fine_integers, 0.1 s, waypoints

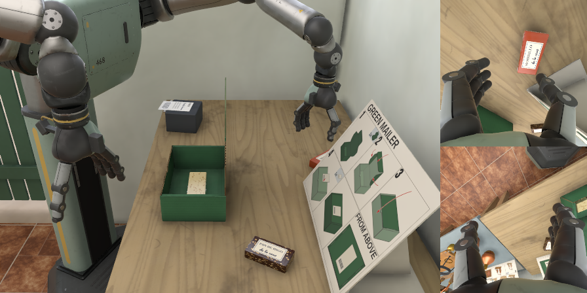R 383 -417 1002, 0 0 -100, 0 100 0, 126, tips 0 -75 145, 23 74 147, 0 74 147, -23 74 147. L 673 236 888, -2 -1 -100, 93 -37 -1, 81, tips 0 50 145, 23 -49 147, 0 -49 147, -23 -49 147. Base. Camera 890 -877 1465, -38 78 -50, 90 43 0
38330,-41651,100223,-7,-31400,-11,12610,0,-7530,14509,2303,7362,14675,0,7362,14674,-2303,7362,14674,67341,23559,88785,-25936,-17670,331,8120,0,5018,14540,2303,-4871,14693,0,-4872,14706,-2303,-4874,14706,0,0,0

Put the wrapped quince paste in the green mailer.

38316,-41641,100222,-9,-31404,-13,12610,0,-7528,14510,2303,7360,14675,0,7360,14675,-2303,7360,14675,71329,23087,86595,-26144,-17509,152,8226,0,5139,14527,2303,-4904,14692,0,-4906,14705,-2303,-4907,14705,32,-9,-4
